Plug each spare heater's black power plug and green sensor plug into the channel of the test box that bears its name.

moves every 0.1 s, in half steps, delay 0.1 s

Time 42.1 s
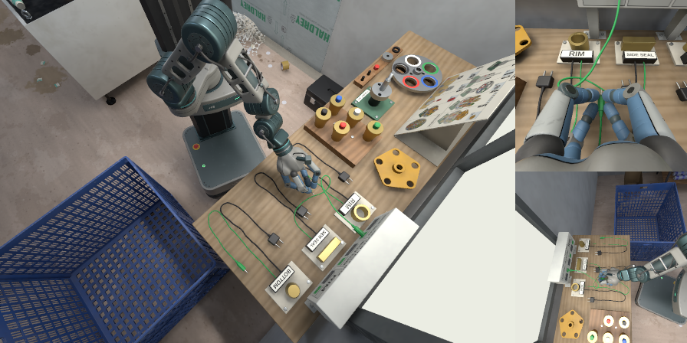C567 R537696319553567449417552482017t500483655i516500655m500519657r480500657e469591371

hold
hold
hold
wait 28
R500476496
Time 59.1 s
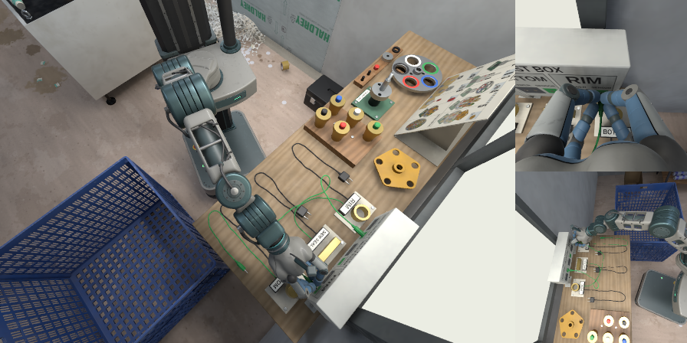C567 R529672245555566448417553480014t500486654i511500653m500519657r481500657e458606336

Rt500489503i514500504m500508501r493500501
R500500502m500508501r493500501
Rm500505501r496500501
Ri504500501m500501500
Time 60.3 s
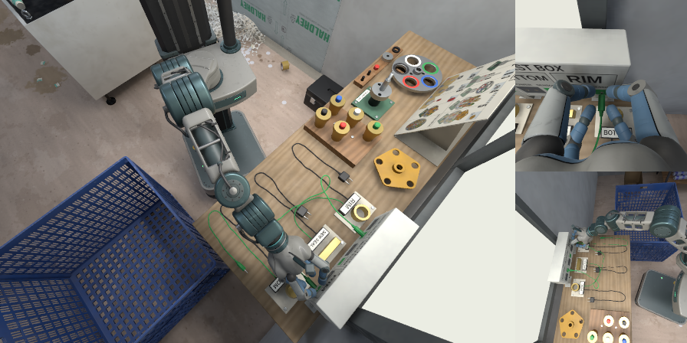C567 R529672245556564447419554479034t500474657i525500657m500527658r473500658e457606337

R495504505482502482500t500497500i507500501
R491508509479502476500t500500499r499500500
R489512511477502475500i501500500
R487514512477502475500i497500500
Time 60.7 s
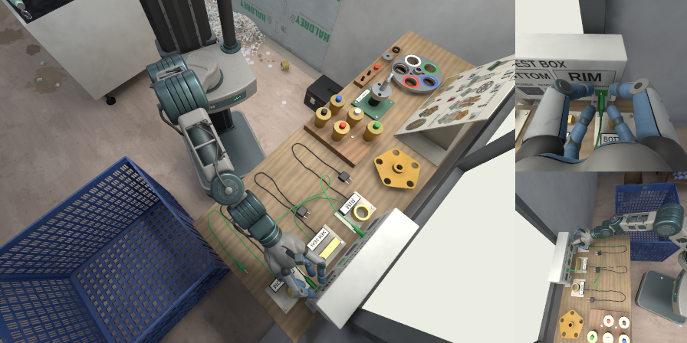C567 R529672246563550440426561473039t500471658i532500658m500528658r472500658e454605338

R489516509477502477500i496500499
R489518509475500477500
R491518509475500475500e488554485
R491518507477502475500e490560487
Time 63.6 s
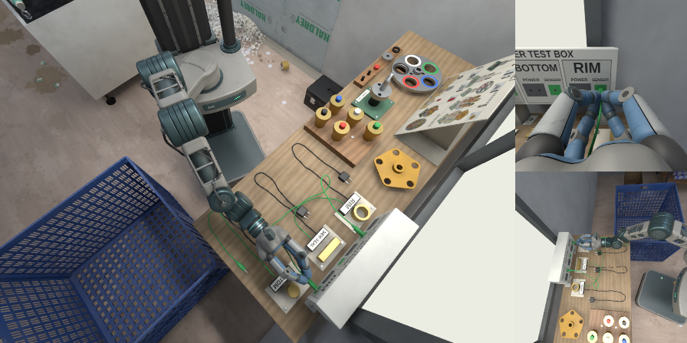C567 R526676249570504429448571452001t500489657i511500658m500508657r492500658e450623334

R514498484
R516498484
hold
hold
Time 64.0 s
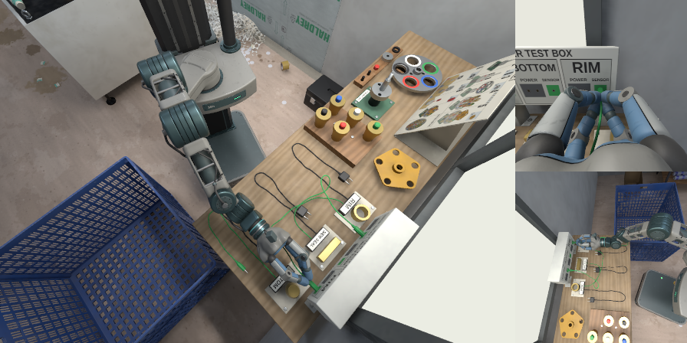C567 R526677248570504429448571453000t500489656i511500657m500508657r492500658e451624333

R507498491
R503498496
R500498500
R498498502t500530478i455500459m500457460r546500457
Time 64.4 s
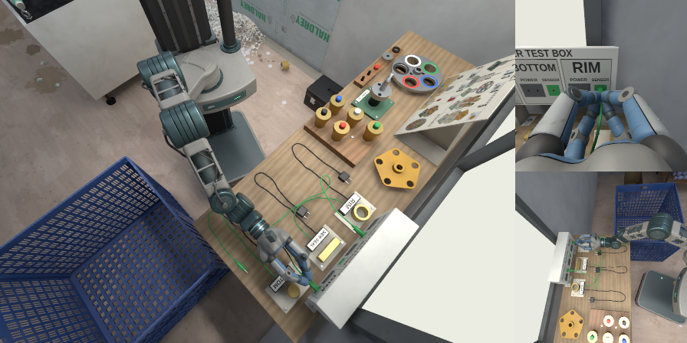C567 R526677248570504429448571452000t500489656i511500657m500508657r493500657e451624333

Rt500521485i466500472m500468473r534500471
R500500500t500503496i490500491m500493492r508500491
Rt500489501i510500499m500513500r487500499
R498500502t500487501i513500500m500517501r483500500
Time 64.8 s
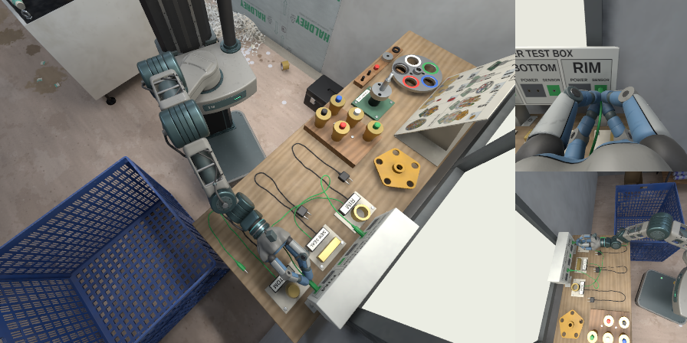C567 R526677248570504429448571452000t500489656i511500657m500508656r492500657e451623333

R495498505t500486503i514500502m500518503r482500502
R495498505t500493502m500510502r489500502
R491496509t500495501i507500501m500507501r493500501
R486492514t500498500m500503500r497500500
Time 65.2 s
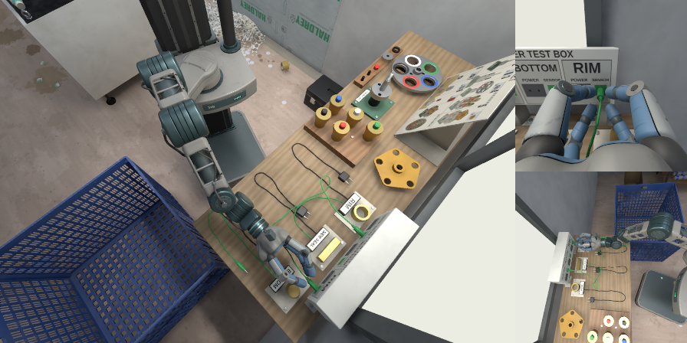C567 R526677249570504429448571452032t500474658i525500657m500525658r475500657e450623334

R480482519i502500500
R480474521
R484472516
R489476511
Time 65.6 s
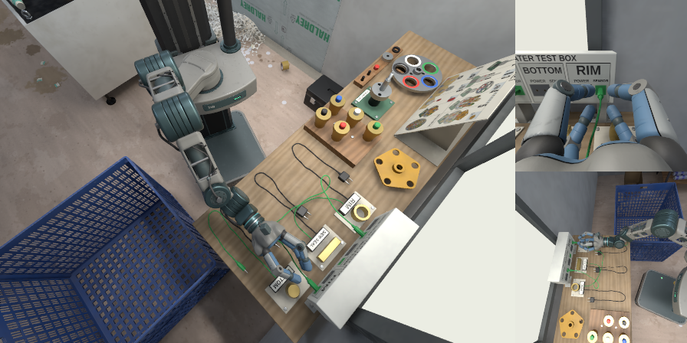C567 R522673252570504429448571452037t500472658i528500658m500528658r472500658e447618336

R495486505
hold
hold
hold
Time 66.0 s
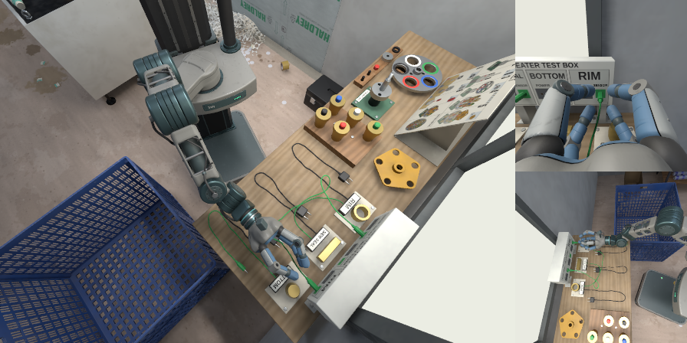C567 R520670254570504429448571452037t500472658i528500658m500528658r472500658e446615337

R499486510507500505500t500489500i511500500m500511500r489500500
R497472525514500512500t500484500i515500500m500516500r485500500
R498460545521500520500i514500500m500514500
R500460561525500525500e491404574
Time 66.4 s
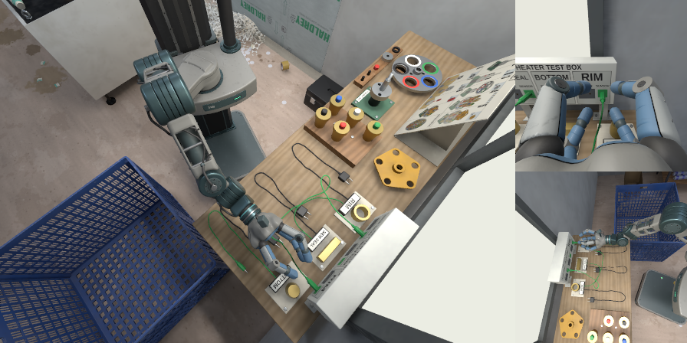C567 R520666257570512429444570457059t500461658i538500658m500539658r462500658e445609340

R508474582523500525500
R518490596521500522500
R529506603518500518500
R535518602514502514500
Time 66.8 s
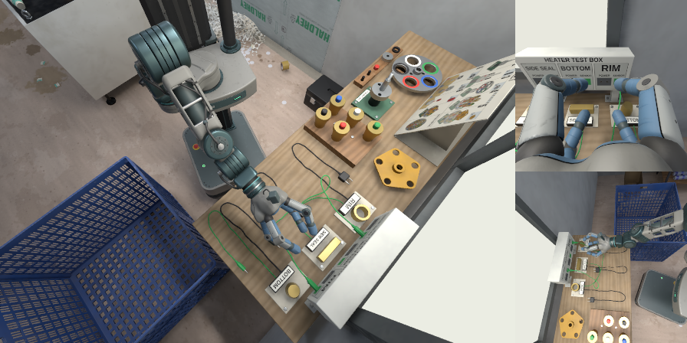C567 R522663275566534434433567467068t500457658i544500658m500544658r457500658e445591355

R535532598512502513500
R532548591511500511500
R525572569509500507500
R516590544505500505500
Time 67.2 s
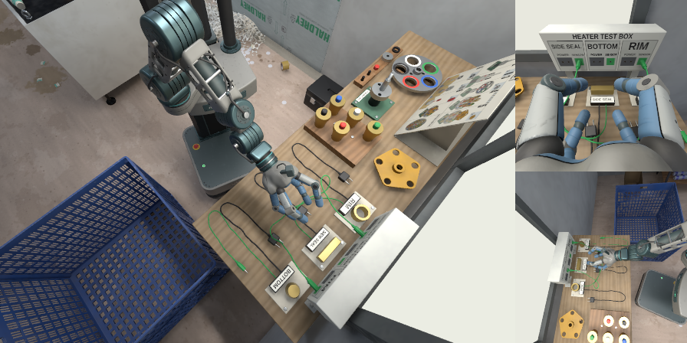C567 R529671295563545437428564473068t500456658i544500658m500544658r457500658e452586366

R511588525e557546485
R506572515
R501546510
R503526506
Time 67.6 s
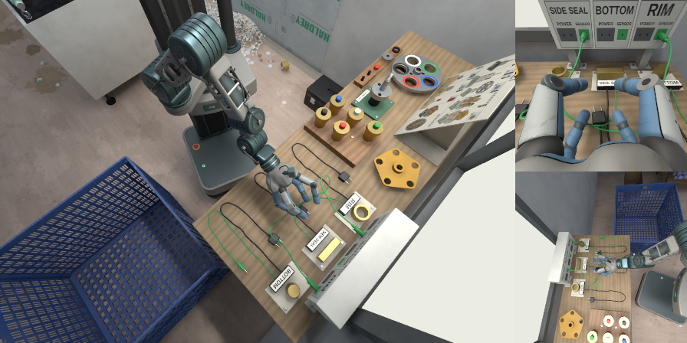C567 R530688300562547437426563474068t500456658i544500658m500544658r457500658e463593363

R502512504
hold
hold
hold
R502512498500492500500
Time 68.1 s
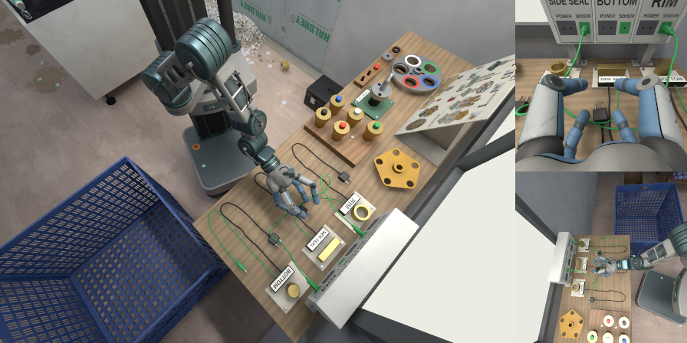C567 R531690300562547437426563474068t500456658i544500658m500544658r457500658e466596363

R504524498500486500500
R501530496500484500500
R502530498500484500500
R502530498
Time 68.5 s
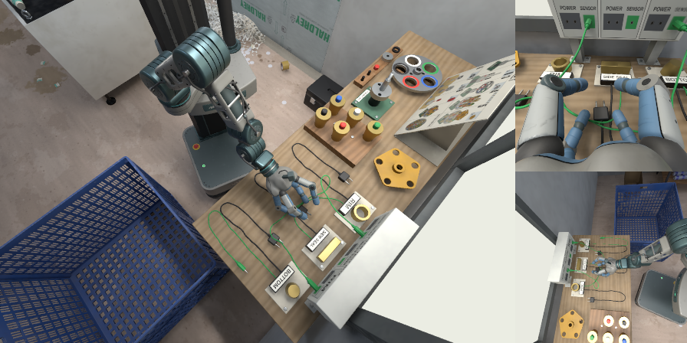C567 R532694300567547442428562468068t500456658i544500658m500544658r457500658e464599358

R500526498500496498500t500502500i498500500m500498500r501500500
R500520502t500507498i490500498m500490498r509500498
R496512502t500506500i495500500m500495500r505500500
R498508502t500507498i490500497m500490497r510500497
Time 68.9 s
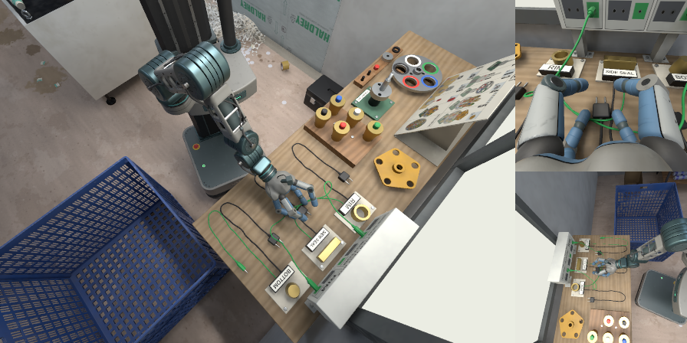C567 R532699300569546445430563465063t500459658i541500658m500541657r459500657e464603354

R498506500t500515495i478500492m500477492r523500492
R498506502t500504501i496500501m500500501r503500501
R498504500t500500502i501500503m500504502r496500502
R498504500t500499501i501500502m500494499r506500499
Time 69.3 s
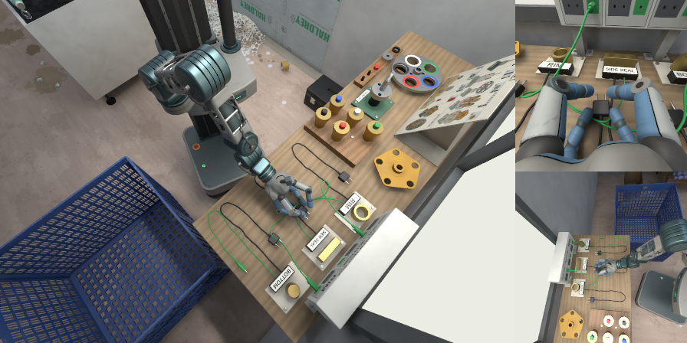C567 R532701300570546445431563465043t500472655i525500653m500534656r466500656e464604354

R498506500500500502500t500515493i478500490m500473489r526500489
R500504500t500525487i463500478m500460478r540500478
R500496500t500520490i470500482m500462480r538500480
R500484500t500486507i520500509m500499501r501500501
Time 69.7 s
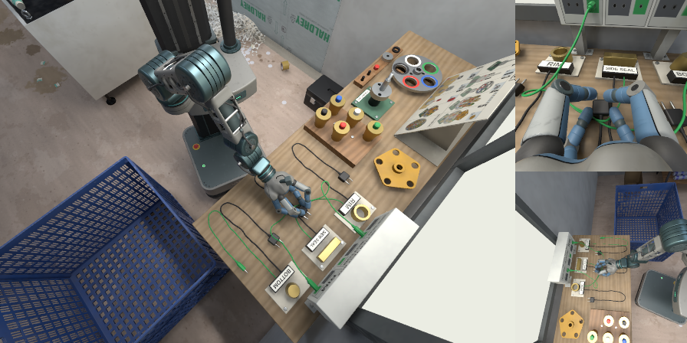C567 R531701300569547445430562465031t500482651i511500649m500533656r467500656e464604354

R500474500r502500502
R500468502m500498501
R500466500
R500472500m500495499r505500499
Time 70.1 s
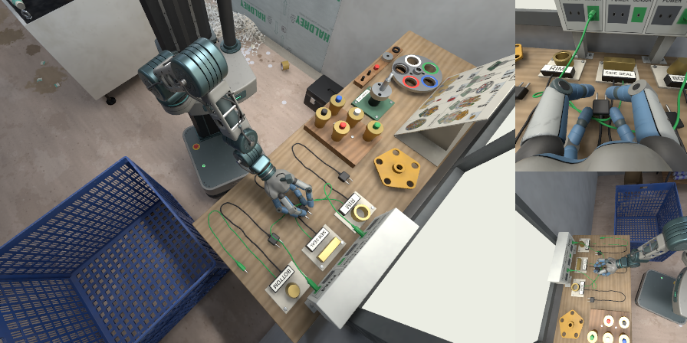C567 R531696301569547445430562465046t500470657i527500656m500535658r465500659e463601356

R500480500m500494499r506500498
R500488500
R500494500m500493499r507500498
Rm500492498r507500497
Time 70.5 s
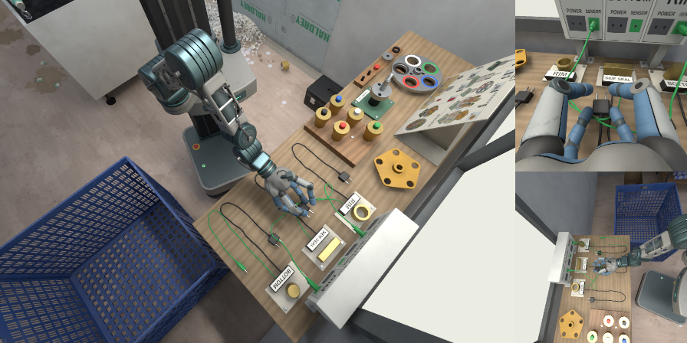C567 R531692301569547445430562465047t500468658i531500657m500535659r466500659e460597357

R500498500r508500497
Rm500491497
Rr508500497
Rm500490496r509500497
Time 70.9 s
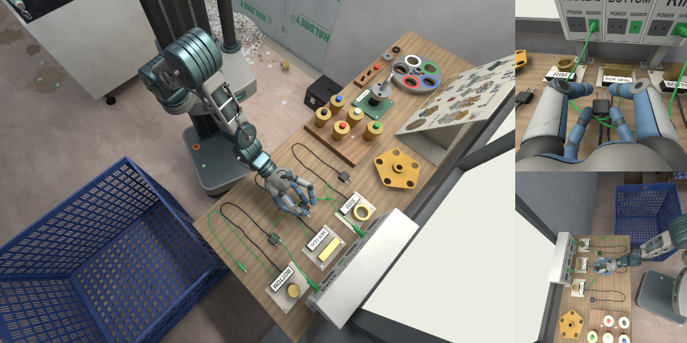C567 R531691301569547445430562465047t500468658i531500657m500535659r466500658e460597357

R502486500t500503499i496500499r508500497
R506460499500502500500t500508497i489500496m500484494r514500495
R510432499502506502500t500513495i480500492m500476491r523500491
R516406498502508502500t500514494i478500489m500471487r529500487
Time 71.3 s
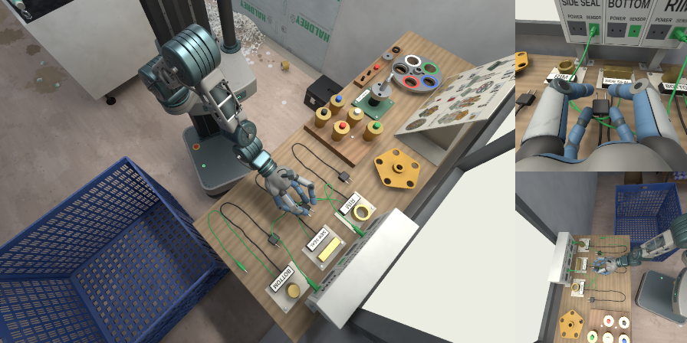C567 R532688300569547445430562465043t500471656i527500656m500533658r466500658e459595359

R526398497502508502500t500509496i486500493m500473488r527500488
R542406497502508502500t500490504i515500506m500496499r505500499
R566430494502508502500t500487506
R592458493500508502500i518500508m500495499r506500499
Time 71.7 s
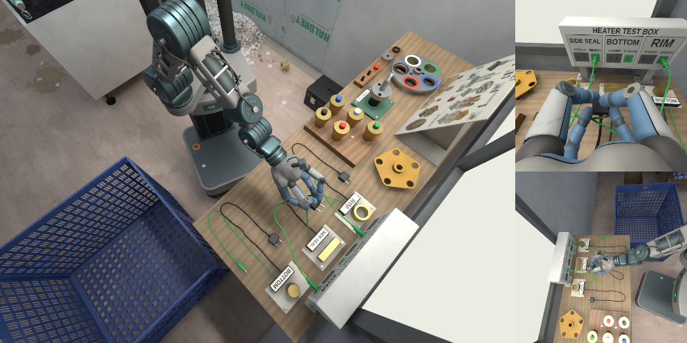C567 R537669300565548442427562470032t500482652i511500649m500533658r467500658e455585368

R604486491500506502500t500496502m500493498r508500498
R604502491500506502500m500492498r509500498e582534492
R585514485m500491497r510500497
R562526480m500490497r511500497
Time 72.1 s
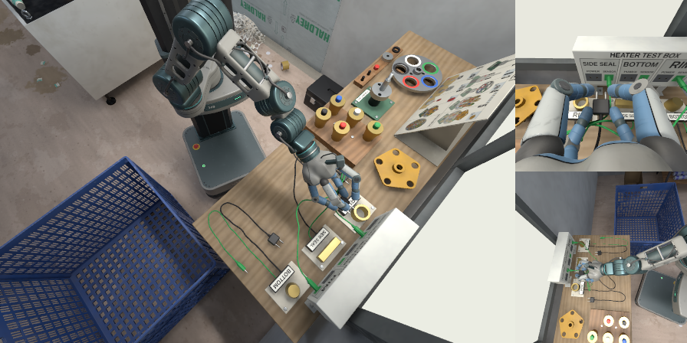C567 R557664298562550439425561474045t500471657i528500657m500534659r466500659e469588368

R539532477m500489497r511500497
R522524483m500488497r512500497
R509512491m500487496r513500496
Rm500486496
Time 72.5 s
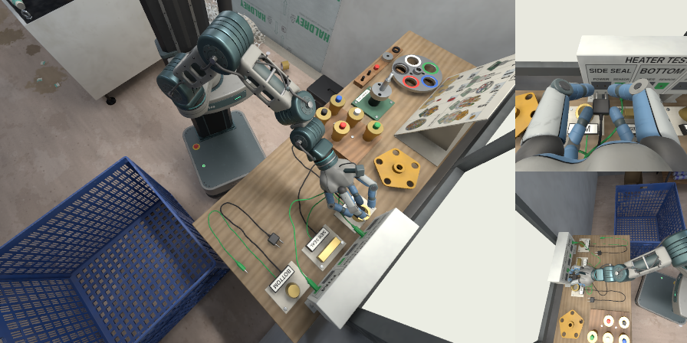C567 R567669294561550439425561475044t500471658i529500657m500534659r466500659e478594364

Rm500486495r514500495
Rm500485495r515500495
R500500500m500484494r516500494
hold
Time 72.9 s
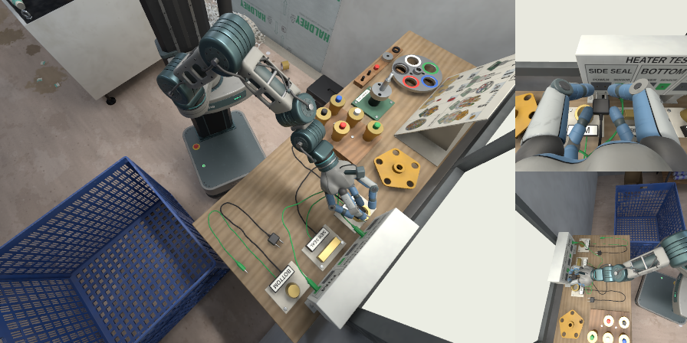C567 R568669293561550439425561475044t500471658i529500657m500534659r466500659e479594364

Rm500483494r517500494
Rm500482493r518500493
hold
R502500498502500500500m500481493r519500493
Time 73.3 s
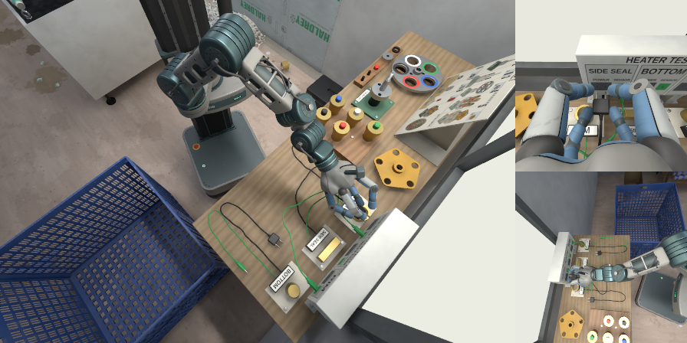C567 R568669293561550439425561475044t500471658i529500657m500533659r467500659e479594364

R511500491504502501500m500480492r519500492
R516500484504502503500r520500492
R518502484504500503500m500479491r521500491
R512500486r521500491
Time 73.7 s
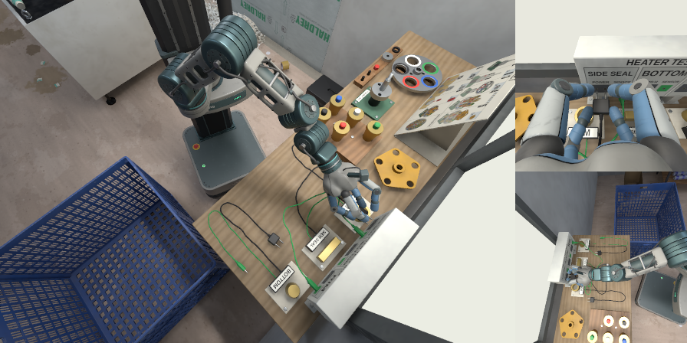C567 R569670291560552439424561477044t500471658i529500657m500533659r467500659e480595363

R510498487m500478491r522500491
R509498491m500477491
R507500495m500477490r523500490
R504498498m500476490r524500490
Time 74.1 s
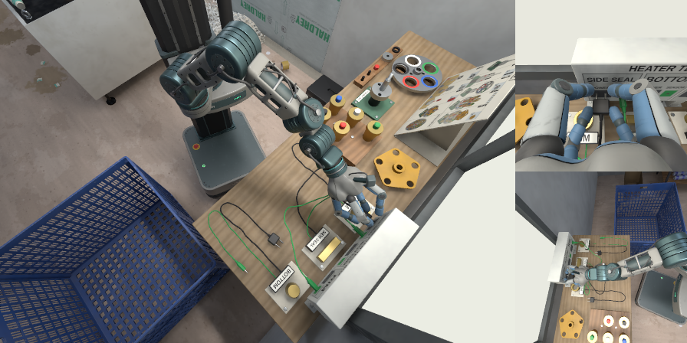C567 R572670289560553440423560477043t500471658i529500657m500533658r467500658e482597361

hold
Rm500475489r525500489
hold
R503498496m500474489r526500489
R505498493m500474488r527500488
R507498493m500473488
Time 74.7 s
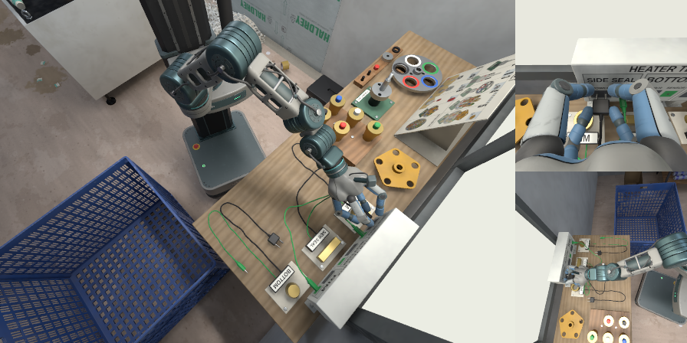C567 R572670289560554440423560477043t500471658i529500657m500533658r467500658e482597361

R507498493r528500487
R507498493m500472487
Rr529500487
Rm500471487r529500486
Rr530500486
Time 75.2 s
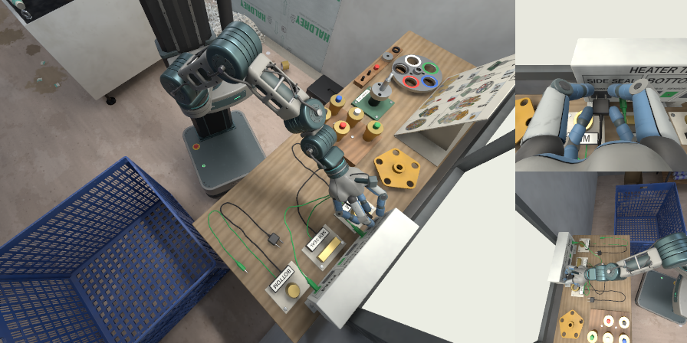C567 R572670289559554440423560478043t500471658i529500657m500533658r467500658e483597361

Rm500470486
R505498495496500497500r531500485
R500498498489500489500m500469486
R496500502482500482500r532500485
R496500502479500478500m500468485
R496498502479500478500r533500484
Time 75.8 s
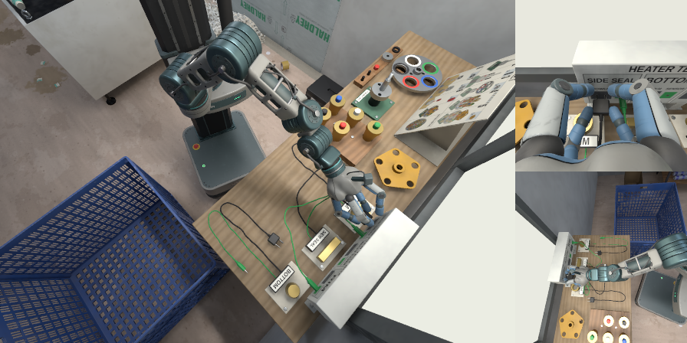C567 R572670289562547437427563474043t500471658i529500657m500533658r467500658e482598362

R496498502479500478500m500467484
R498498502477502479500r534500483
R498500502477502479500m500466484r534500483
R498500502479500480500m500466483r535500483
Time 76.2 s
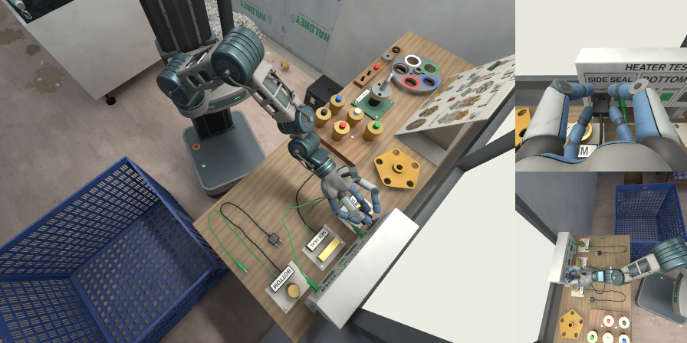C567 R571670290567528432436568465043t500471658i529500657m500533658r468500658e485602363

R500498500486500484500m500465483r535500482
R505498495491500489500r536500482
R509496491m500464483
R512494486498500498500m500464482r537500481
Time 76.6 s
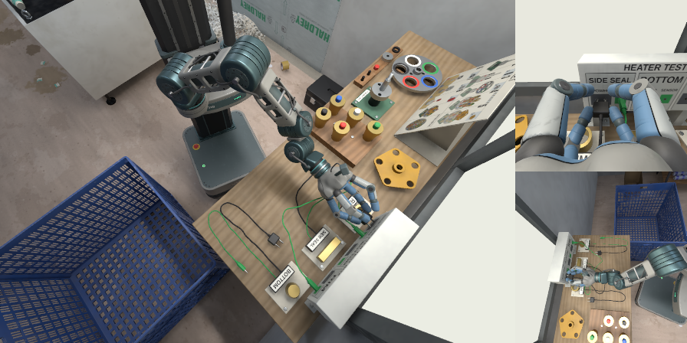C567 R571670290569515430442570458043t500471658i529500657m500532658r467500658e488607363

R514494486
R516494484m500463481
R518496482r538500480
R518496484m500462480
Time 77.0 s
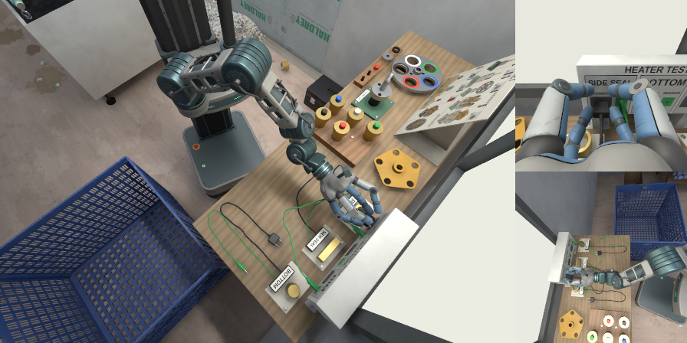C567 R572670289569515429442570458043t500471658i529500657m500532658r468500658e489607362

hold
Rm500461480r539500480
R511496489r539500479
Rm500460479
Rr540500479
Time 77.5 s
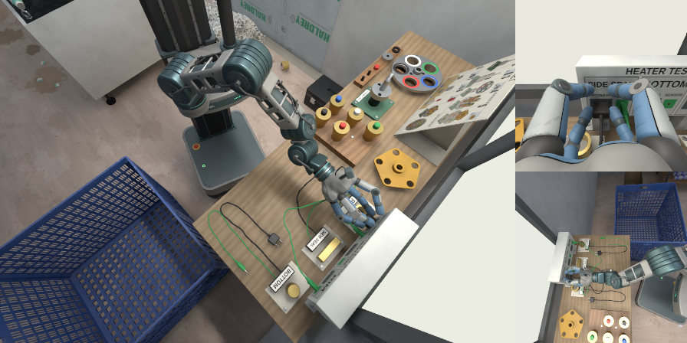C567 R573670288569516430442570459043t500471658i529500657m500532658r468500658e489608361

R507498493
R504498498m500460478r540500478
R500498500
R500498500t500497500i503500500m500462479r538500479
Rt500486500i514500500m500472483r528500483
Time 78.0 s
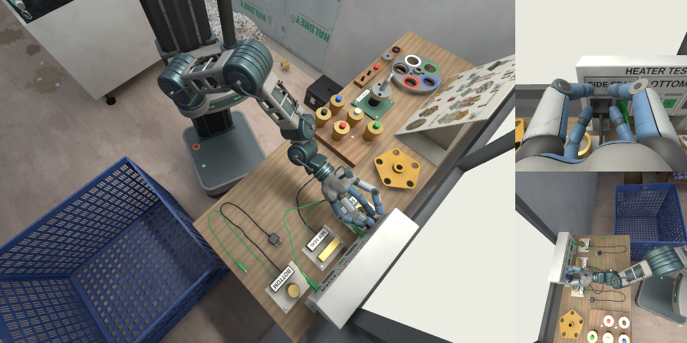C567 R573670288569515430442570458043t500471658i529500657m500532658r468500658e489608362

R504496498t500487500m500474484r526500484
R504494498m500476485r524500485
Rm500478487r522500487
Rm500479488r520500488
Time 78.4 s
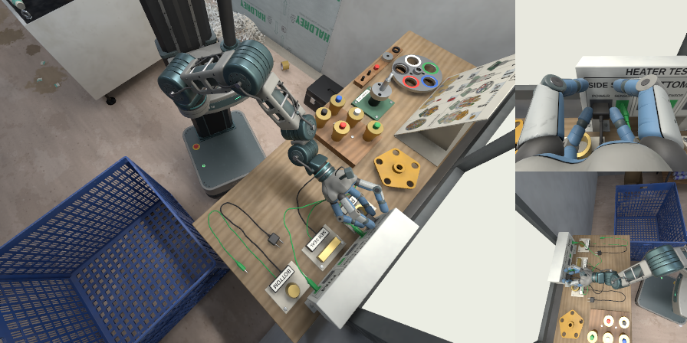C567 R573669288569515429442570458057t500458658i542500657m500533656r467500656e489608361

Rm500481490r519500490
Rm500483491r517500491
Rm500484492r516500493
Rm500486493r514500494
Rm500487495r512500495
Rm500489496r511500496
Rm500490497r509500497
Rm500491497r507500498
Rm500493498r506500499
R498498500m500494499r504500499
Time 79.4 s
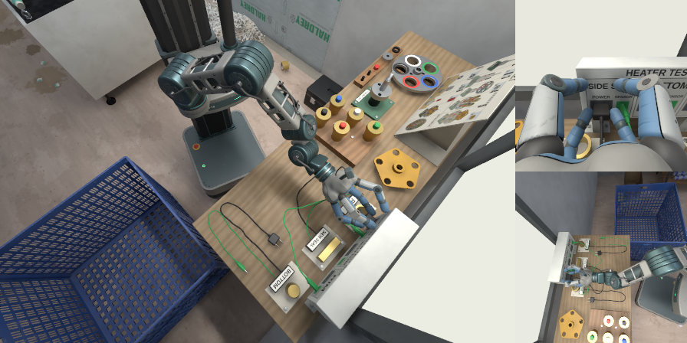C567 R573669288569514429443570458059t500457658i543500657m500535655r466500655e489608362

Rm500495499r502500500
Rm500497499r501500500
Rm500498500r499500501
Rm500499500r498500501
Rm500501501r496500501
Rm500502501r495500501
Rm500503501r494500501
Rm500504501r495500501
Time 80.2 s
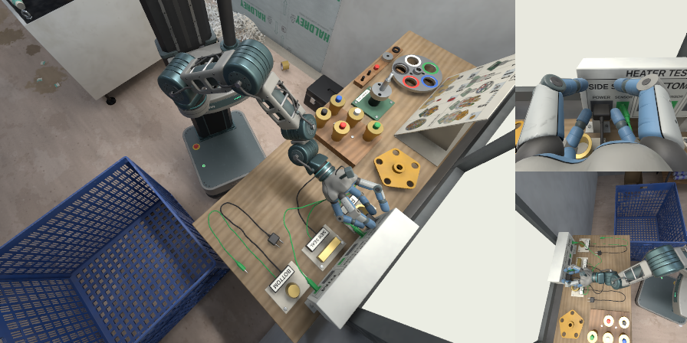C567 R573669288569514429443571458061t500457658i543500657m500537657r461500657e489608362

Rm500504501
Rm500505501
R496502500m500506501
R483498512m500507501
R467494528t500499500i501500500m500507501r499500500
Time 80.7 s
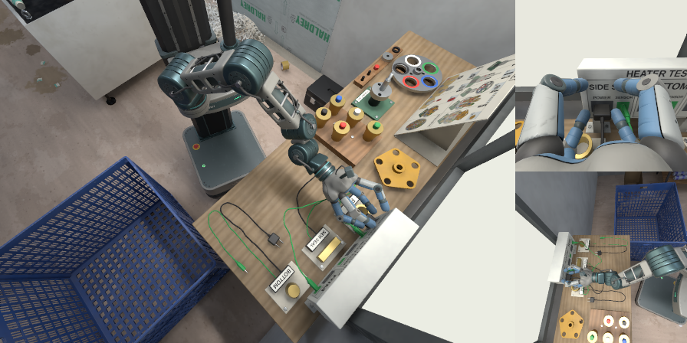C567 R573668288570514429443571458063t500457658i543500657m500539657r458500657e489608362

R457486544502498504500m500506500
R460478551507498507500m500503500
R474472550512496513500m500499500
R490470550518494518500
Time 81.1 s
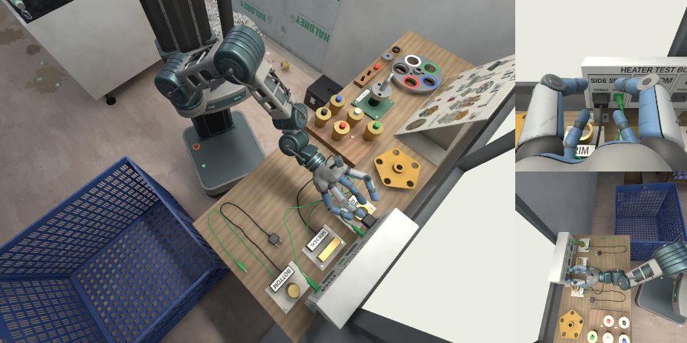C567 R566666296570517430442570459070t500456658i543500657m500546658r457500657e483601367

R504480562521492522500
R514492579519492520500
R524508592514494516500
R528520595512496515500
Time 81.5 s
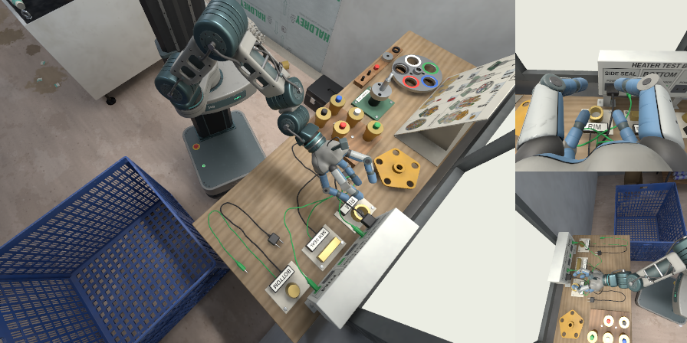C567 R565662309569535437434567464069t500456658i544500657m500544658r457500657e475590373

R527536589511498511500
R522552578509498509500
R517574556
R510588535502498504500
